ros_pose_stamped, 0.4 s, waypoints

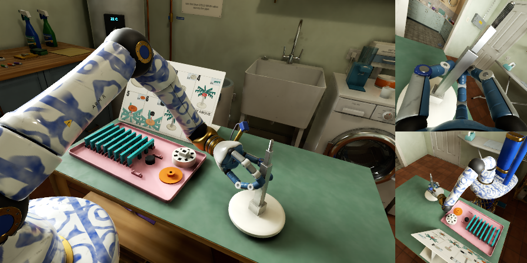R 531 -150 143, -8 -100 0, -100 8 2, 11, tips 0 -23 146, 1 7 145, -8 7 142. Camera 128 -316 514, 61 60 -53, 73 -68 8
pose: {position: {x: 0.5310, y: -0.1504, z: 0.1431}, orientation: {x: 0.487, y: -0.513, z: 0.474, w: 0.524}}
gripper: {position: 0.0108}
thumb: {thumb_x: 0.0000, thumb_y: -0.0227, thumb_z: 0.1461}
index: {index_x: 0.0014, index_y: 0.0068, index_z: 0.1448}
middle: {middle_x: -0.0080, middle_y: 0.0069, middle_z: 0.1422}

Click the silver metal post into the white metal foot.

pose: {position: {x: 0.5225, y: -0.1533, z: 0.1459}, orientation: {x: 0.478, y: -0.520, z: 0.471, w: 0.528}}
gripper: {position: 0.0207}
thumb: {thumb_x: 0.0000, thumb_y: 0.0064, thumb_z: 0.1300}
index: {index_x: -0.0256, index_y: -0.0153, index_z: 0.1153}
middle: {middle_x: 0.0162, middle_y: -0.0090, middle_z: 0.1213}
